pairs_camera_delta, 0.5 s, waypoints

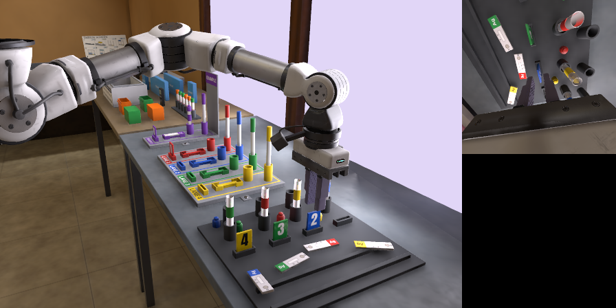R 168 93 735, 0 93 36, -45 -32 83, 20. Base. Camera 1239, -1 -93 -36

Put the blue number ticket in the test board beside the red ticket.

position x=+1 y=+28 z=+12 rotation rx=-0.1 ry=+0.1 rz=-0.1
